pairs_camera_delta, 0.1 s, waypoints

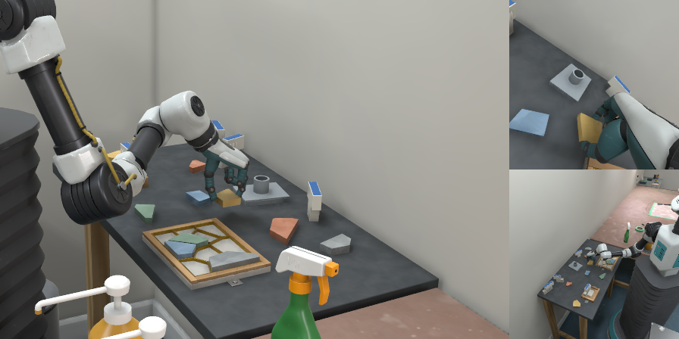R -59 52 1821, -5 93 36, 93 -8 35, 27, tips 15 17 124, 15 74 125, 6 44 65, -10 42 57, -22 42 52. Camera 764, 4 -93 -36

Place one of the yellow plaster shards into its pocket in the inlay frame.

position x=-6 y=-11 z=-13 rotation rx=-0.1 ry=-11.6 rz=-1.8 grip=-15 thumb thumb_x=+0 thumb_y=+7 thumb_z=-1 index index_x=+2 index_y=-8 index_z=-2 middle middle_x=+0 middle_y=+0 middle_z=+0 ring ring_x=+0 ring_y=+0 ring_z=+0 little little_x=+1 little_y=-1 little_z=+1
